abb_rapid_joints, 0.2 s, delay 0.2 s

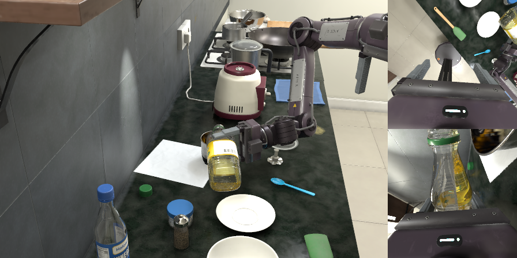R joints -9 81 -55 112 68 -21 153, 470 -437 1027, 97 -22 -8, -6 6 -100, 73. L joints 161 2 -119 100 -46 65 -165, 373 -50 1304, 0 0 -100, 0 -100 0, 110. Torso joints 829. Camera 1090 353 1635, -50 -73 -48, -83 56 0
T_ROB_R: MoveAbsJ [-9.1,81.2,-55.5,112.4,68.4,-21.4,153.2], vmax, fine, tool0;
T_ROB_R: g_MoveTo 73.3;
T_ROB_L: MoveAbsJ [160.9,2.3,-119.5,99.9,-46.5,65.3,-164.8], vmax, fine, tool0;
T_ROB_L: g_MoveTo 110.0;
Set_torso [828.5];

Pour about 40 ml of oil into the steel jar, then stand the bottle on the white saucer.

T_ROB_R: MoveAbsJ [-9.1,81.1,-55.5,112.4,68.6,-21.3,153.4], vmax, fine, tool0;
T_ROB_R: g_MoveTo 67.8;
T_ROB_L: MoveAbsJ [160.9,2.4,-119.4,100.0,-46.5,65.2,-164.7], vmax, fine, tool0;
